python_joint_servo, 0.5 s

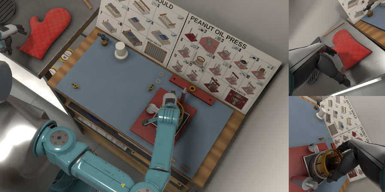R joints 80 104 -85 118 84 -43 -6, 380 -480 179, 3 -13 -99, 94 33 -1, 89, tips 6 -7 123, 22 96 125, 4 97 127. L joints 11 39 -7 134 28 -93 30, 415 281 122, 0 0 -100, -100 0 0, 96, tips 15 12 123, 21 -106 124, 4 -106 125. Torso joints 361. Base. Camera -57 -578 1387, 34 16 -92, 42 -91 -1
right.servo_j([1.393, 1.819, -1.483, 2.054, 1.472, -0.749, -0.103])
right.gripper.move(0.089)
right.move_thumb(0.006, -0.007, 0.123)
right.move_index(0.022, 0.096, 0.125)
right.move_middle(0.004, 0.097, 0.127)
left.servo_j([0.195, 0.674, -0.130, 2.333, 0.484, -1.617, 0.529])
left.gripper.move(0.096)
left.move_thumb(0.015, 0.012, 0.123)
left.move_index(0.021, -0.106, 0.124)
left.move_middle(0.004, -0.106, 0.125)
torso.move(0.361)
base.move(0.000, 0.000, 0.000)

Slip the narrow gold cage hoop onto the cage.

right.servo_j([1.380, 1.813, -1.499, 2.052, 1.449, -0.723, -0.090])
right.gripper.move(0.074)
right.move_thumb(0.007, 0.010, 0.126)
right.move_index(0.022, 0.091, 0.126)
right.move_middle(0.004, 0.085, 0.127)
